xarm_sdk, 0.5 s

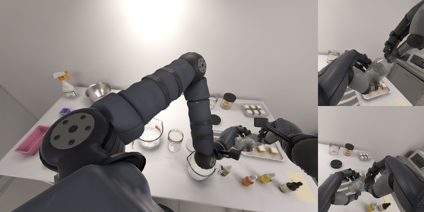R 535 22 1178, 22 21 -95, 96 14 25, 18, tips 15 28 124, 24 59 125, 6 64 124, -10 43 56, -22 42 51. L 549 41 1098, 69 -62 -38, -72 -61 -33, 43, tips 16 -18 125, 21 -75 126, 4 -75 126, -13 -71 121, -28 -70 109. Camera 100 62 1577, 43 54 -72, 79 -62 0
right.set_servo_cartesian([535.4, 22.0, 1177.7, 165.3, -10.0, 101.0])
right.set_gripper_position(160)
right.move_thumb(14.8, 28.4, 123.9)
right.move_index(23.5, 59.3, 124.6)
right.move_middle(5.7, 63.7, 124.4)
right.move_ring(-10.0, 42.9, 56.1)
right.move_little(-22.2, 42.1, 50.9)
left.set_servo_cartesian([549.4, 40.7, 1098.4, -138.5, -59.7, -87.3])
left.set_gripper_position(377)
left.move_thumb(15.8, -17.7, 124.5)
left.move_index(20.8, -75.4, 125.8)
left.move_middle(4.0, -75.0, 126.0)
left.move_ring(-12.6, -71.1, 121.4)
left.move_little(-28.0, -70.3, 109.2)

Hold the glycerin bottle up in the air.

right.set_servo_cartesian([537.6, 22.6, 1177.0, 182.0, -17.3, 37.1])
right.set_gripper_position(16)
right.move_thumb(18.3, 61.9, 110.4)
right.move_index(21.6, 47.2, 120.6)
right.move_middle(4.8, 44.8, 115.4)
right.move_ring(-10.2, 42.7, 56.0)
right.move_little(-21.7, 41.6, 50.8)
left.set_servo_cartesian([549.6, 41.3, 1098.7, -138.4, -59.7, -87.4])
left.set_gripper_position(244)
left.move_thumb(16.4, -39.7, 119.6)
left.move_index(20.5, -63.0, 123.4)
left.move_middle(4.1, -67.9, 124.2)
left.move_ring(-12.4, -69.2, 121.0)
left.move_little(-27.9, -70.6, 109.2)
